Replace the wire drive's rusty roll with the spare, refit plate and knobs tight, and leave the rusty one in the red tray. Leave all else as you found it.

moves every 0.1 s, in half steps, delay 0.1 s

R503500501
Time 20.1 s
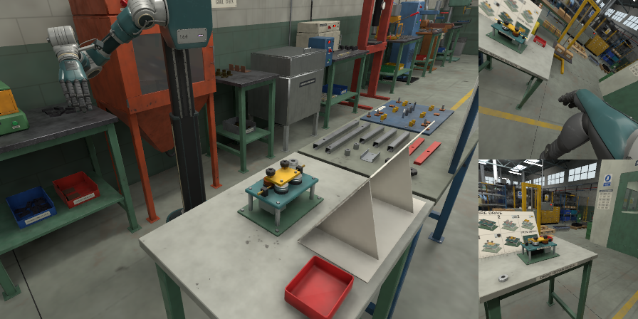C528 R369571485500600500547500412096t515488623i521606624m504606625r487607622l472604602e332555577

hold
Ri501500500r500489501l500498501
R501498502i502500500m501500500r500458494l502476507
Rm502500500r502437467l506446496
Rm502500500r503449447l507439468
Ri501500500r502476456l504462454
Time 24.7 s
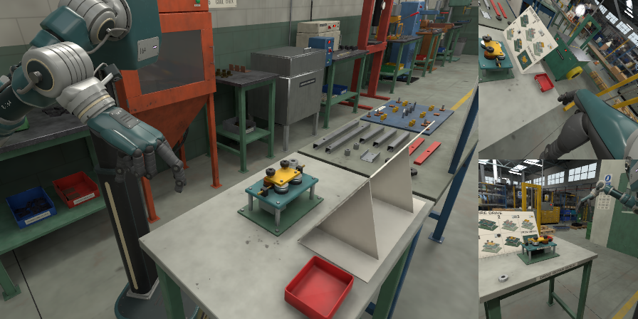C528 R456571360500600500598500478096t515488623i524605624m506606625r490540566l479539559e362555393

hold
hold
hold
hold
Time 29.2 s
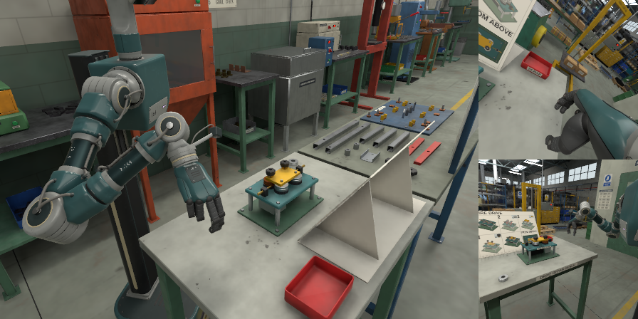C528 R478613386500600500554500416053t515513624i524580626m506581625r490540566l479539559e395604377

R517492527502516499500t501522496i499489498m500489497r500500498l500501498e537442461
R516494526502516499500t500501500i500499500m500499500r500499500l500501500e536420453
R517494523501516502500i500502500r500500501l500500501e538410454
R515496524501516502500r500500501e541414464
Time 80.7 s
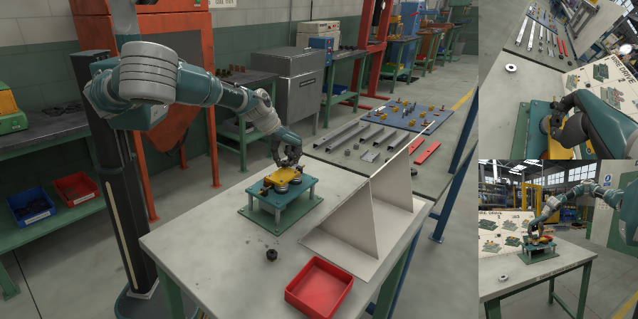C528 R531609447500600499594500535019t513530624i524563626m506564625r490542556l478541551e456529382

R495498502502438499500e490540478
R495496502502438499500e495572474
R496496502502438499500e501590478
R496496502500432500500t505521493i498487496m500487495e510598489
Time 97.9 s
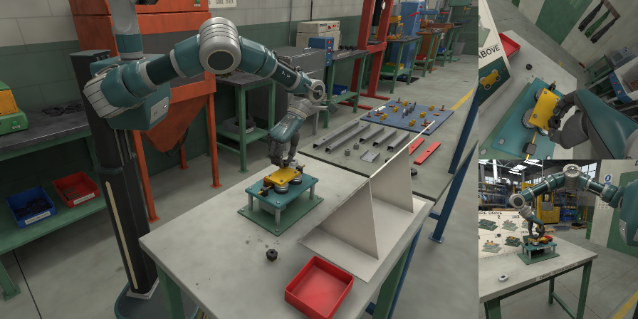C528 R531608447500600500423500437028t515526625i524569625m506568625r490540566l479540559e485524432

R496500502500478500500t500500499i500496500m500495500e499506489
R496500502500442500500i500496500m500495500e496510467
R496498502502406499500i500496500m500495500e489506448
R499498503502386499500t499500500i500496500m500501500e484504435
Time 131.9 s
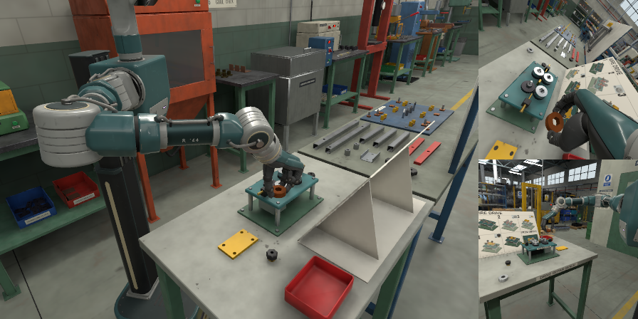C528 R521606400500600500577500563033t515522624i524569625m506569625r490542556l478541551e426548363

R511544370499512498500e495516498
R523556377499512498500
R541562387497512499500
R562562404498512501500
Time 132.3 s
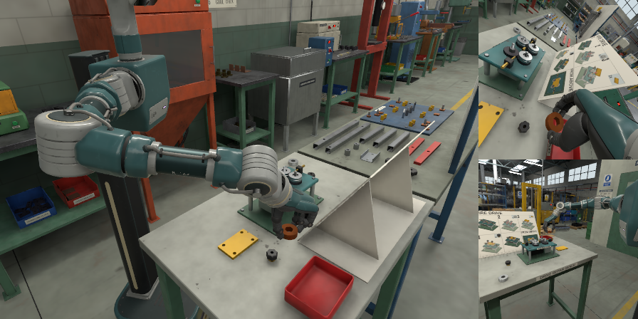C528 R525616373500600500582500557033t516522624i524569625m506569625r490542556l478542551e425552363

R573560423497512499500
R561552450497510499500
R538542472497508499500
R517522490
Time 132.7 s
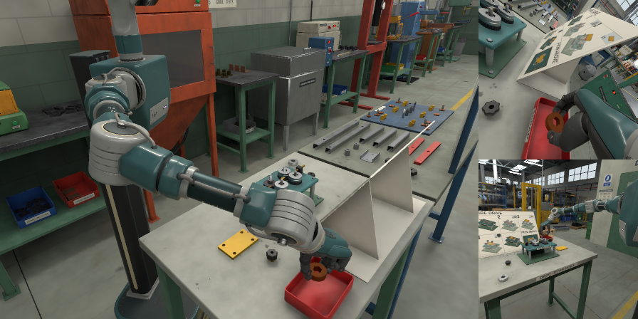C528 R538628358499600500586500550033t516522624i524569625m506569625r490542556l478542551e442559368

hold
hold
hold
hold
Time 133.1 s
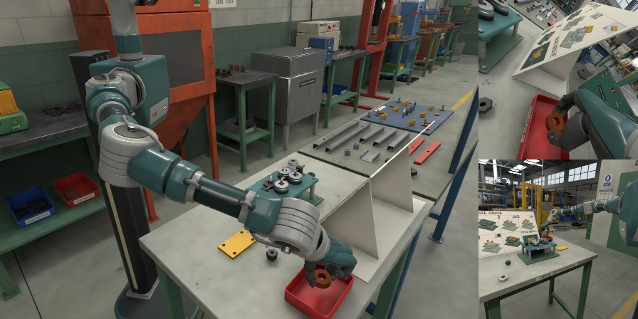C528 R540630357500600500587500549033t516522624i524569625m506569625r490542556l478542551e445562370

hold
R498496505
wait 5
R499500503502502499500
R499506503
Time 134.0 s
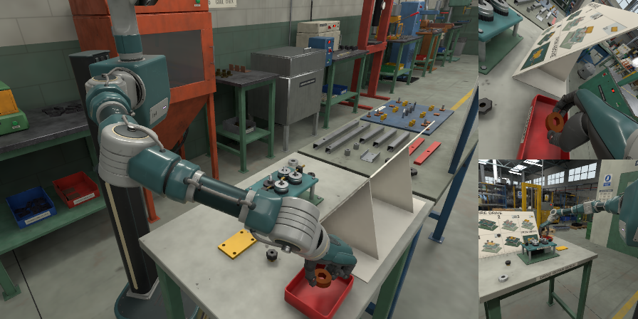C528 R540630358500600499587500549033t516522624i524569625m506569625r490542556l478542551e445561370

R497510503500500500500
R497508503
R497508503
R497508503
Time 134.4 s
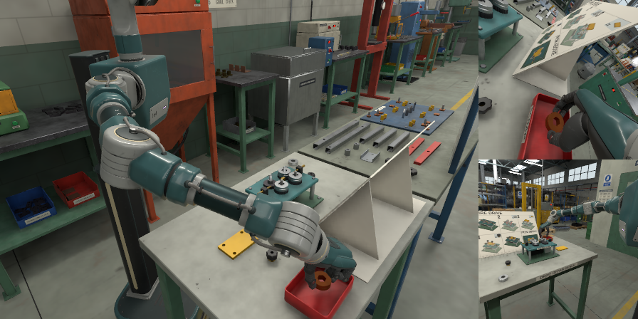C528 R540632358500600500587500549033t516522624i524569625m506569625r490542556l478542551e445563370

R497510503
R497508503e507504506
R497508503e507504506
R499506503e510506507
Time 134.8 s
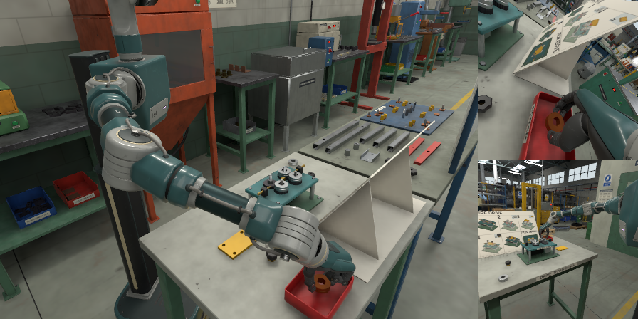C528 R540634358500600500587500549033t516522624i524569625m506569625r490542556l478542551e446564371

R496510502e510510507
R496510502
R497508503
R498508505
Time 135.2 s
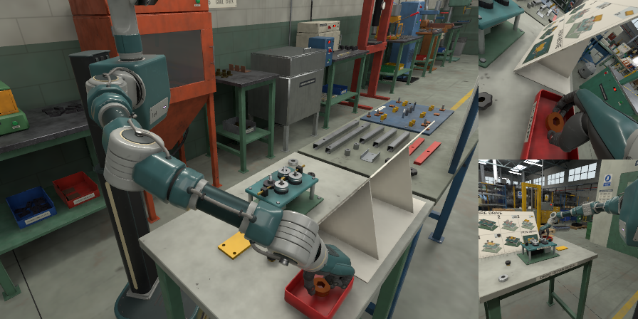C528 R540637357500600500587500549033t516522624i524569625m506569625r490542556l478542551e447564371

R497508503
R497506503
R499504503
R499504503
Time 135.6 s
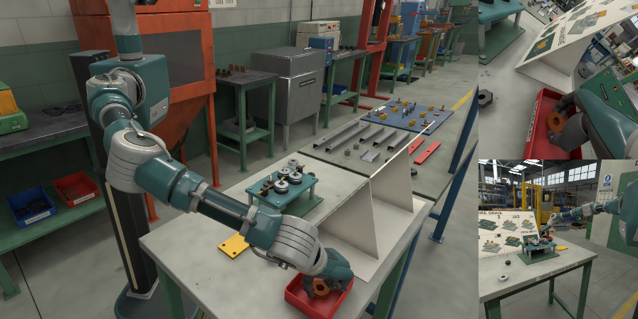C528 R540639357500600500587500549033t516522624i524569625m506569625r490542556l478542551e447566372

R497506503
R497498503
hold
hold
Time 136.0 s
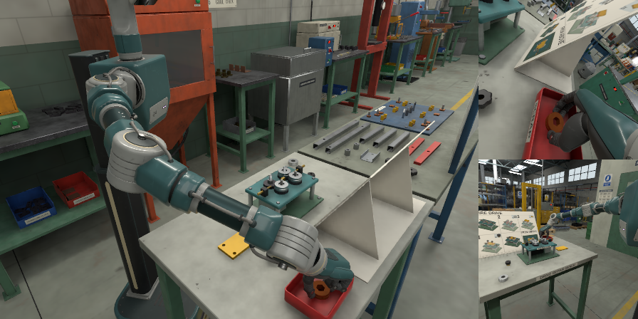C528 R540639358500600500587500549033t516522624i524569625m506569625r490542556l478542551e447566372

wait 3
R497498503t500509499i499495499m500496499
R497498503500502500500t499500500i500499500m500499500
Rt500499500i500501500m500501500
Rt500499500i500502500m500502500
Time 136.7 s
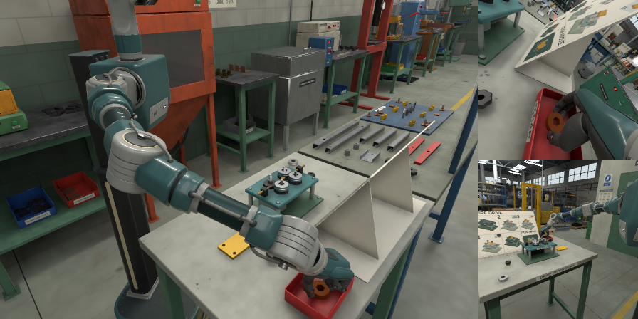C528 R540639358500600500587500549034t515520625i524569625m506569625r490542556l478542551e447566372

R497498503500502500500t501499500i500503500m500503500
R497494503t500498500i500503500m500503500
R497482503t500492500i500509500m500511500r500500503l500499503
R499466503t500488500i500513500m500515500r500499504
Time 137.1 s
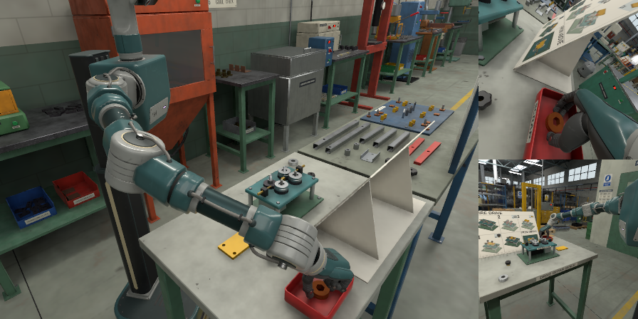C528 R540639358500600500588500547039t516519625i524573626m506572625r490542556l478542551e447566372

R499454503t500491500m500511500r500498507l501498506
R494448507l501499503
R472446526500502500500r500500504
R447446548r500500502l500500502
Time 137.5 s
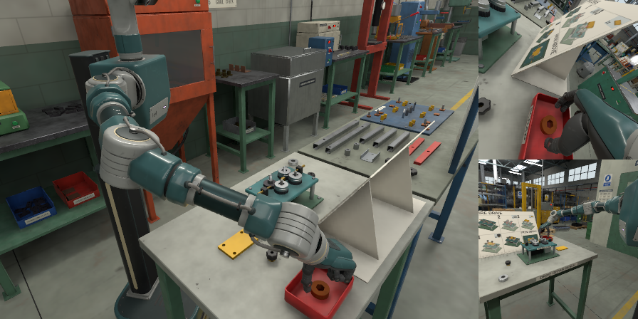C528 R540631358500600500588500547062t515508625i524585626m506585625r490540562l478540556e444562370

R424442570500504500500r500500502
R414440585500504500500r500500502
R418438599500504500500r500500502l500500502e408466481
R435438609501504502500e431472489
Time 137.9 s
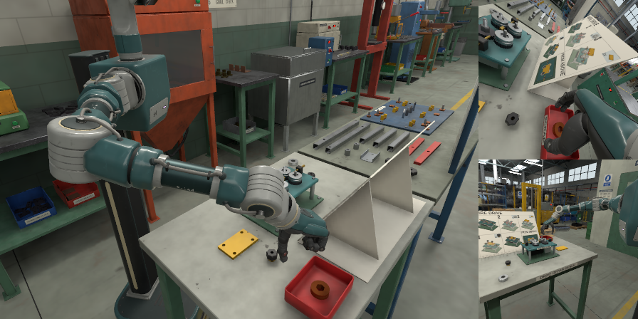C528 R526619369500600500589500545063t515508625i524585626m506585625r490540565l478540558e425554363

R471444621503504501500l501500501e479476498
R503456628501504502500
R526470633501504502500
R532484637501504502500
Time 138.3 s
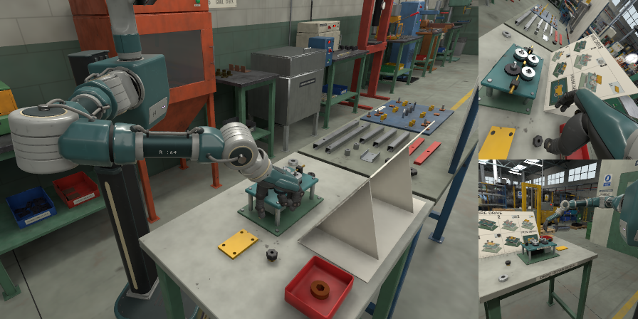C528 R519608392501600499591500542063t515508625i524585626m506585625r490540566l479540559e419549362

R532494637503504501500e578474522
R532498637500504500500e592470533
R532498637500504500500e595472540
R532498637500506500500e599478549
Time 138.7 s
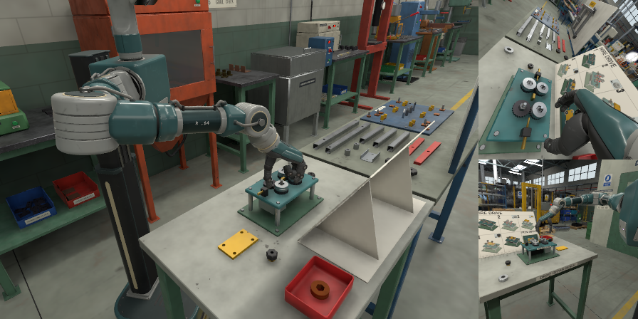C528 R526607420500600499592500539063t515508625i524585626m506585625r490540566l479540559e435543367

R531498635e598484556
R531500635502504499500e599488567
R531502635502506499500e596490575
R532502637500506500500e597496588
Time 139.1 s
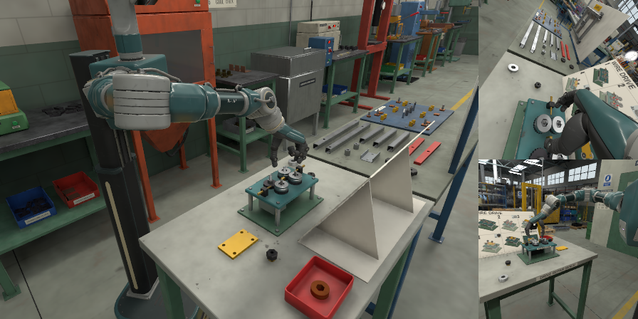C528 R533606448500600499593500537063t515508625i524585626m506585625r490540566l479540559e456539378

R533510635500506500500e591504593
R532524633e586516602
R531542626500504500500e575526602
R529554621499504498500e568540605
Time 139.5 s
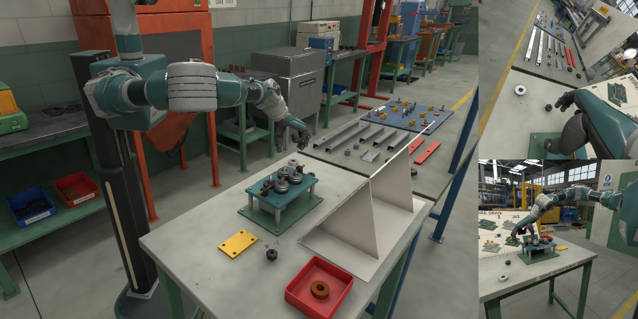C528 R540609475499600500594501533063t515508625i524585626m506585625r490540566l479540559e475539398

R525566614499506498500e556546604
R524572606e546554602
R520566588500504500500e533554588
R515556566e522548567
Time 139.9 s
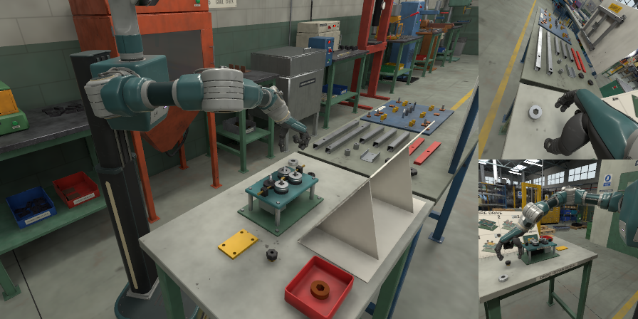C528 R546622499499600499595501530063t515508625i524585626m506585625r490540566l479540559e487548420

R508544536501502497500e512536541
R501534513e504524518
R497522499
R499506498
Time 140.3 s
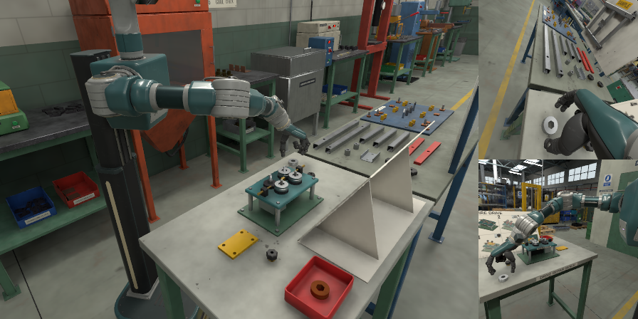C528 R548632508500600500596500529063t515508625i524585626m506585625r490540566l479540559e490555429

hold
R498500501
hold
hold
hold
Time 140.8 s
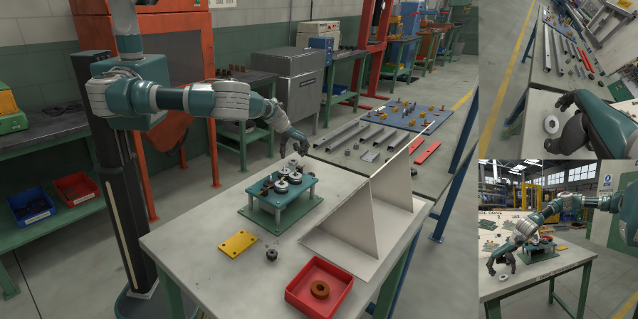C528 R548633508500600500596500529063t515508625i524585626m506585625r490540566l479540559e490556429

hold
R497500499
hold
R497502499
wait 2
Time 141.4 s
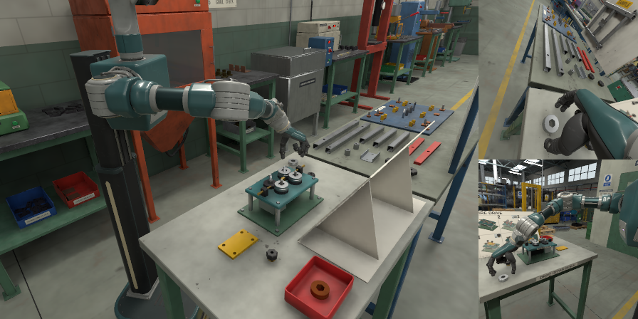C528 R548633507500600500596500529063t515508625i524585626m506585625r490540566l479540559e490556429

hold
R502506499500502500500t500505500i500495500m500495500
R505514498
R504520500m500495500
R503520501500502500500t500504500i500495500m500495500
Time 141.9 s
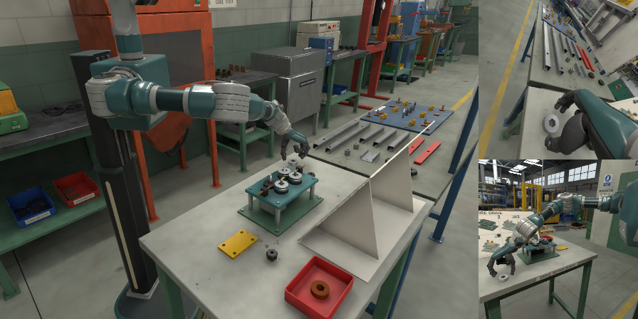C528 R549635507500600500596500528055t515512625i524581626m506581625r490540566l479540559e490557429

R499520503t500504500i500495500m500495500
R498520501500502500500t500504500i500495500m500495500
Rt500504500i500494500m500495500
R498504501t499504500i500494500m500495500
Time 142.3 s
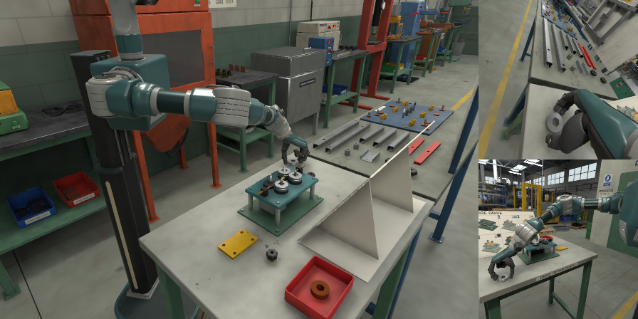C528 R549639507500600500596500527045t516516625i524576626m506575625r490540566l479540559e490560430

Rt499504500i500494500m500495500
Rt500504500i500494500m500495500
Rt500505500i499494500m500495500
Rt500500499i499499500m500495500
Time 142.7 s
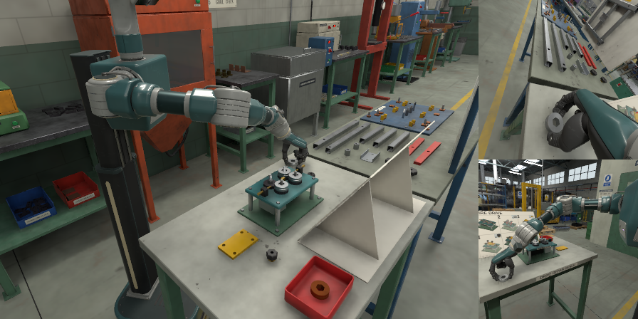C528 R549640507500600500596500527036t515519625i524569626m506570626r490540566l479540559e490561430

Rt501507499i499496499m500498499r500500499
Rt501515497i499494498m500496498r500500497l500500498
R498498501t502521496i499491498m500494497
R498486501t501519496r500500497l501500497
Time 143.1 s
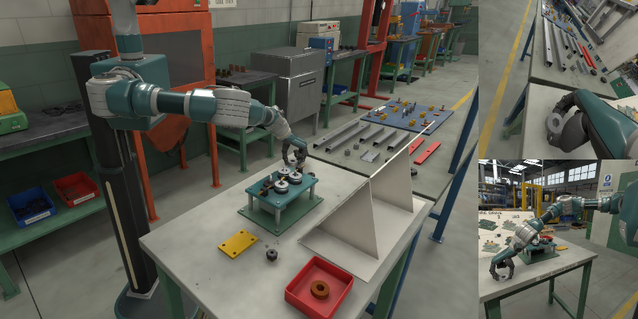C528 R549640507500600500596500527034t515520624i524569626m506568625r490540564l479540558e490561430

R498468501i499490497m500492497r500500497
R497446497500494500500i499489497l501501498
R492432488500488500500t501512498i499492498m500494498r500500497l500500498
R483416457500484500500t501515497i499491498m500494498l500500498e485438443
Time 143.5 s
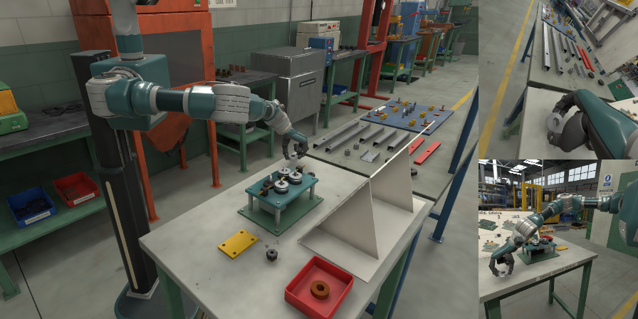C528 R549632506500600500596500529033t515521624i524568626m506568625r490540561l479540555e490558429

R468410429500480500500t501517497m500493498r500501497l500500498e470426415
R460410406500478500500t501519496i499490498m500492498r500501497l500501498e454432394
R453420396500476500500l500501498e439446385
R450430386500478500500r500501498l500501498e426456382
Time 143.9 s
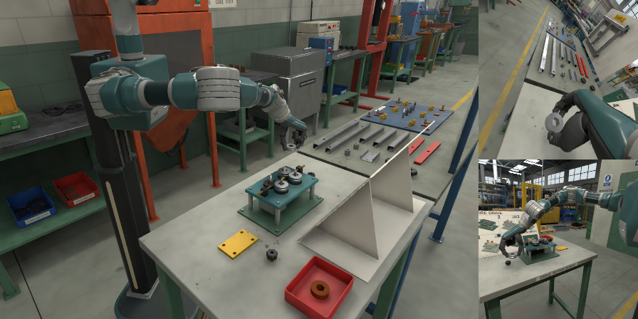C528 R543615491500600500591500542033t515521624i524569626m506569625r490541558l479541553e484544413

R448444381501478502500t502518496m499491497
R446464377501478502500
R445478374500476500500r499501499
R443488374500476500500e393512404
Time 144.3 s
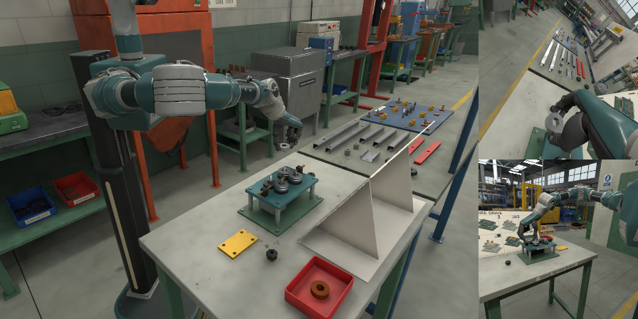C528 R532605466500600500583500556033t515521624i525568626m506568626r490542557l478541551e468538389

R444492378500478500500e393514419
R451494393498480501500
R460496413499482503500
R473502440499488503500
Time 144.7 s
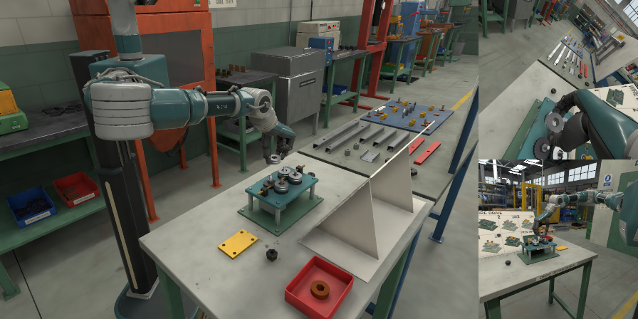C528 R522603442501600500573500568033t515521624i525568626m506568626r490542556l478541551e446541372

R483508462
R490514483
R496518495
R498516501
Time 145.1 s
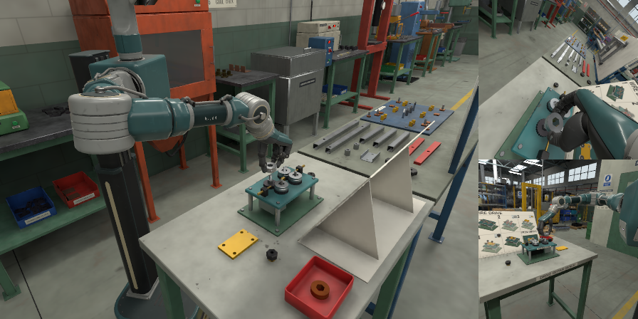C528 R519605435500600500571500571033t515521624i525568626m506568626r490542556l478541551e438545368

hold
hold
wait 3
R500498504
hold
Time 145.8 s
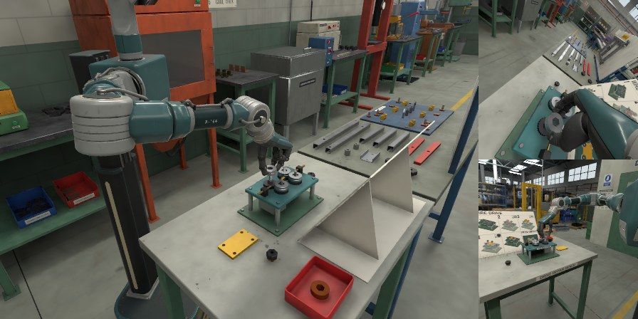C528 R519607435499600500571501571033t515521624i525568626m506568626r490542556l478541551e439546368

hold
hold
hold
R500500504499500498500
R502502504498500496500
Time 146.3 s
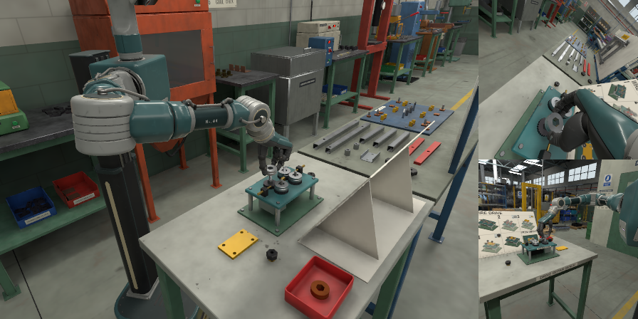C528 R519607435499600500571501571033t515521624i525568626m506568626r490542556l478541551e439546368

R502506504
R499508503
R497510503
R497510503
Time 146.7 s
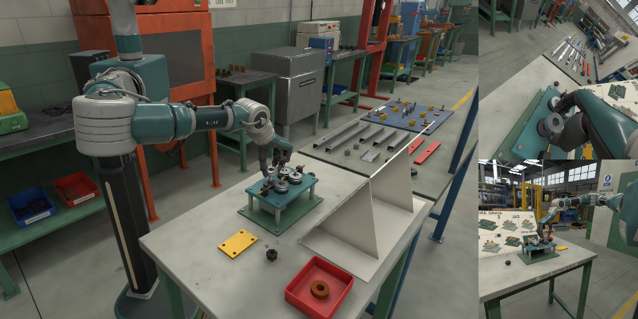C528 R520609435501600499571500571033t515521624i525568626m506568626r490542556l478542551e439546368

R497510503
R499510503
R499510503
R499510503
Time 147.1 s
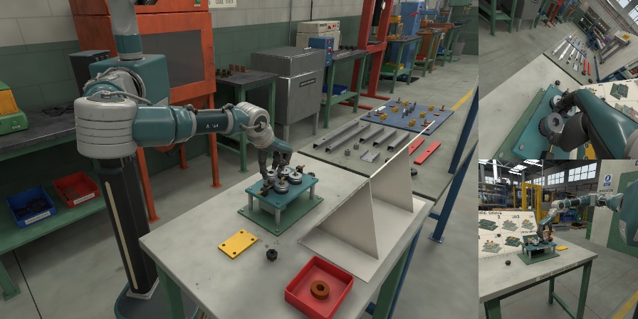C528 R520611435501600499571500571033t515521624i525568626m506568626r490542556l478541551e439547368

R497510503
R497510503
R497510503e500498500
R499510503i498489497m500492497r500501500
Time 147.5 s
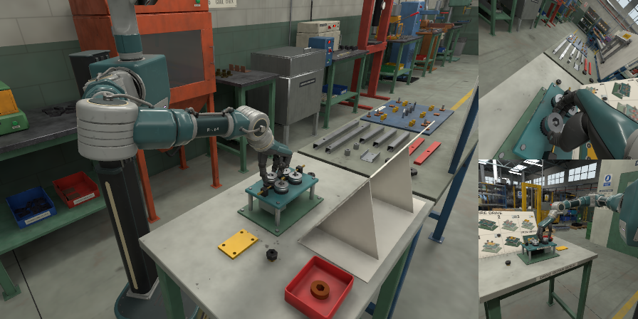C528 R520613435501600499571500571033t515521624i525568626m506568626r490542556l478542551e440548368

R499510503
R499498503
hold
hold
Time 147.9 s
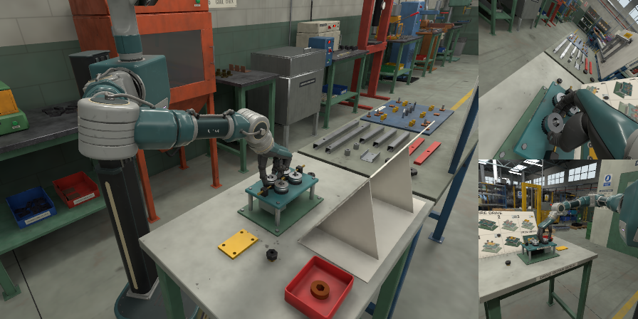C528 R520614435501600499571500571033t515520624i524568626m506568625r490543556l478542551e440548368

hold
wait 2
R499494503
R500490504
R500490504
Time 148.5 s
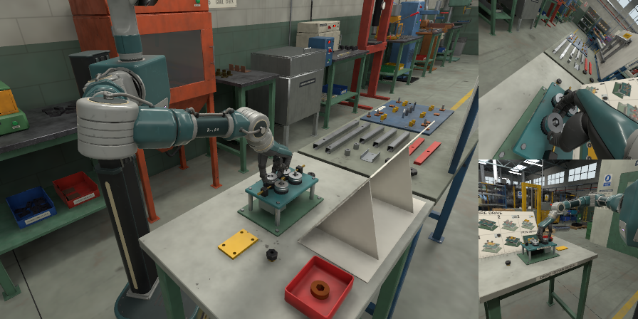C528 R520613435501600499571500571033t515520624i524568626m506568625r490543556l478542551e440547368

hold
hold
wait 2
R498500501
R498504501
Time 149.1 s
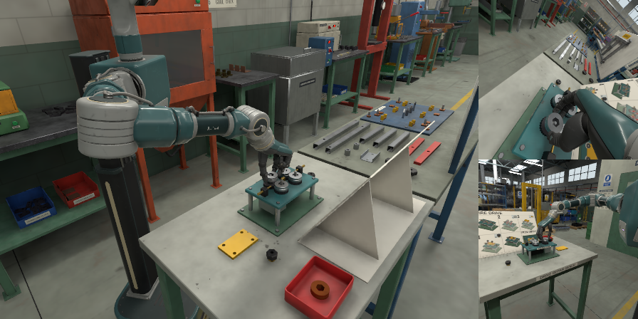C528 R520613435501600499571500571033t515520624i524568626m506568625r490543556l478542551e440547368

R498508501
R497510503
R497510503
R499512503
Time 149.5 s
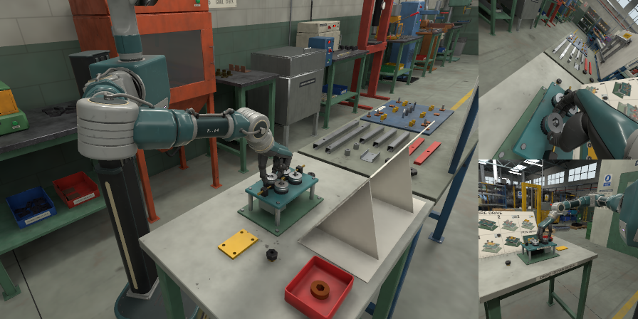C528 R520614435501600499571500571033t515520624i524568626m506568625r490543556l478542551e440548368

R499510503
R499508503
R499508503
R499498503
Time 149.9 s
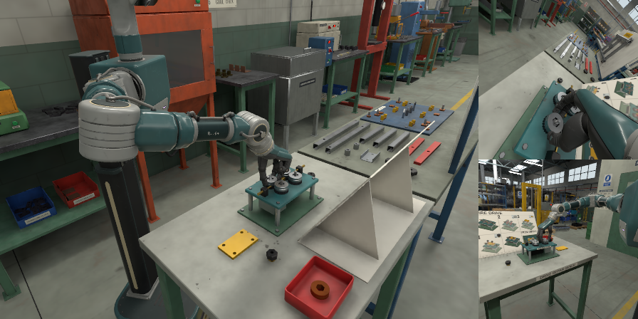C528 R520616435501600499571500571032t515520624i524568626m506567625r490543556l478542551e440549368

hold
hold
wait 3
Rt500516497i499492498m500494498
Rt500507499i500497499m500498499
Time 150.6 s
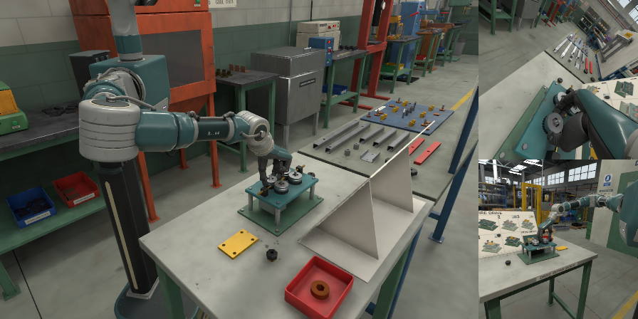C528 R520616435501600499571500571033t515520624i524568626m506567625r490543556l478542551e440549368

Rt500499500i500501500m500501500
R499498503500502500500i500501500m500501500
Rt500498500i500502500m500502500
R499496503500502500500t500498500i500502500m500502500
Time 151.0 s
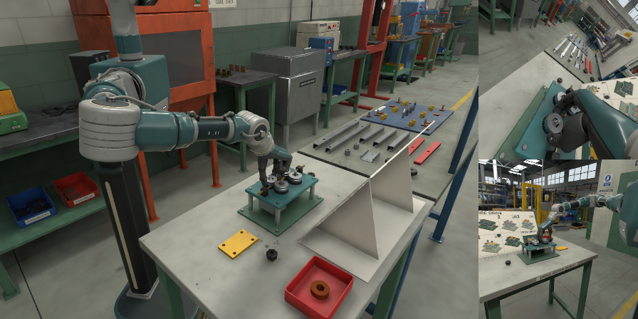C528 R520616435501600499571500570036t515518625i524569626m506569625r490543556l478542551e440549368

R499484503t500496500i500505500m500505500
R499470503t501492500i500511500m500513500r500498504l501498503
R497458503500502500500t501488500i499515500m500520499r500499503l500498505
R493456499498506501500t500486500i499517500m500519500r500498507l500499504
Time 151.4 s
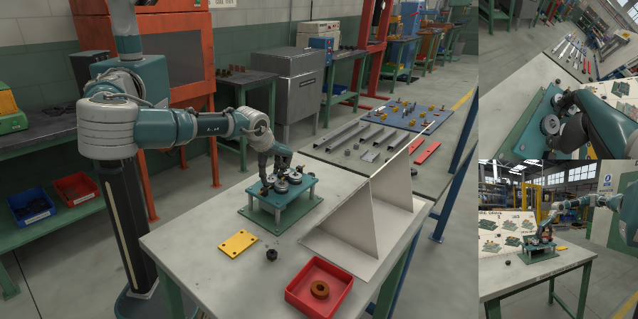C528 R520612435501600499572500570051t515512625i524577626m506578625r490542558l479540553e440548368

R479464472498526501500t500491500m500510500l500500502
R460478441500550500500r500499505l501500502
R443492414500570500500r500500502
R432498399500582500500r500500502l500500502
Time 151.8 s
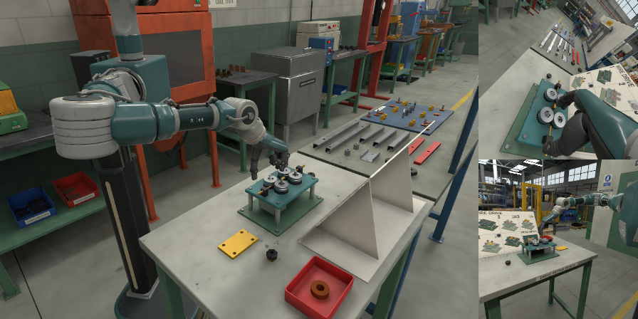C528 R515606427501600499586500550076t515501625i523592626m506592625r490540564l478540556e431546365

R430504394500590500500t500501500l500500502
R432510395501592502500
R439536405499592503500
R448564420499590503500l501500501
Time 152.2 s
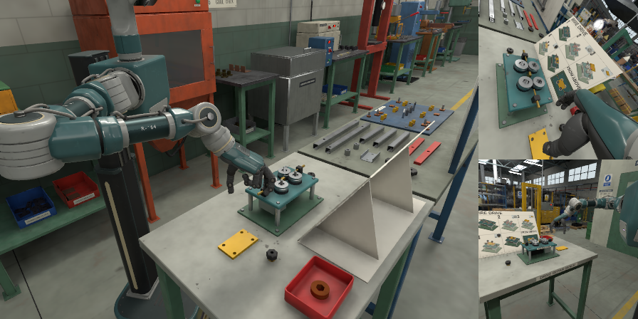C528 R501607404501600500599499490075t515502625i523592626m506592625r490540566l478539559e408551361

R467586451499588503500e519506502
R485592481499580503500e569496502
R497576499496558502500
R499558503496534502500
